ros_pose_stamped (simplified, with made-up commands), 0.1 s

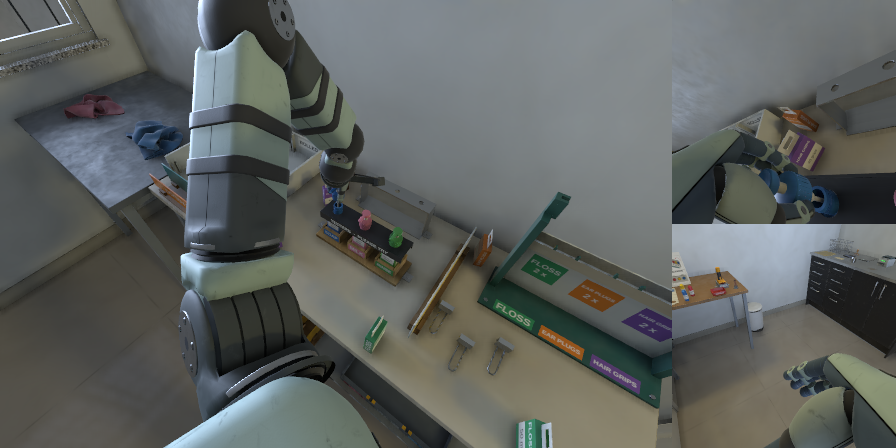R 468 -372 1325, 64 -26 -73, -57 -79 -21, 81, tips 13 -10 103, 18 89 104, 3 90 105, -11 90 102. L 387 522 987, 1 1 -100, -46 -89 -1, 24, tips 13 -21 104, 18 -57 106, 3 -58 105, -10 -52 102. Base. Head 58 50. Camera 94 66 1516, 34 54 -77, 85 -53 0
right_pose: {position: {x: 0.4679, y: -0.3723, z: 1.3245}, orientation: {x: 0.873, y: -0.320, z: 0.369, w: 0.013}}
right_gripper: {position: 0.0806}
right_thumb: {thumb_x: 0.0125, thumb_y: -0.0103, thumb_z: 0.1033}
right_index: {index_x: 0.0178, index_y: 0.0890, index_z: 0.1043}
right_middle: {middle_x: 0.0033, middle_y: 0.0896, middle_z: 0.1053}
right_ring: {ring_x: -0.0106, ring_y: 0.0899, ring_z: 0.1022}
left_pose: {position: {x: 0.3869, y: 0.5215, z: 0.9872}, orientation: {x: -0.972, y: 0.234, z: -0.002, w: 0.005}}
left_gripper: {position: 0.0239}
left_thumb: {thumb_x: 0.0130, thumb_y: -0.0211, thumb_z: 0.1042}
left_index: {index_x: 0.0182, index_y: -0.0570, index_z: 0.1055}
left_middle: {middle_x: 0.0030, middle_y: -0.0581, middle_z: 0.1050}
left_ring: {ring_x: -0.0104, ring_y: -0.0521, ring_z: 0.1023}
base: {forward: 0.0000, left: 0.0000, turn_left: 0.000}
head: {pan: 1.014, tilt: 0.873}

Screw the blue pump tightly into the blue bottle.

right_pose: {position: {x: 0.4682, y: -0.3718, z: 1.3246}, orientation: {x: 0.872, y: -0.320, z: 0.369, w: 0.012}}
left_pose: {position: {x: 0.3869, y: 0.5208, z: 0.9851}, orientation: {x: -0.972, y: 0.234, z: -0.002, w: 0.005}}
left_gripper: {position: 0.0092}
left_thumb: {thumb_x: 0.0140, thumb_y: -0.0350, thumb_z: 0.1003}
left_index: {index_x: 0.0176, index_y: -0.0487, index_z: 0.1033}
left_middle: {middle_x: 0.0034, middle_y: -0.0529, middle_z: 0.1032}
left_ring: {ring_x: -0.0105, ring_y: -0.0523, ring_z: 0.1023}
base: {forward: 0.0000, left: -0.0001, turn_left: 0.000}
